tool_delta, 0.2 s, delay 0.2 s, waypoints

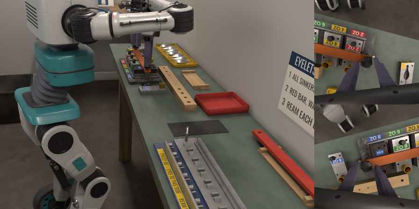R -14 468 1363, -1 100 0, 16 0 99, 42. L -86 467 1658, 0 100 0, -59 0 81, 42. Base. Camera 566, 3 44 90, 100 -6 0

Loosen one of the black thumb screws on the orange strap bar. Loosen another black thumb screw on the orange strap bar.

R500500514500499500500 L500500515500500500500 B500500500
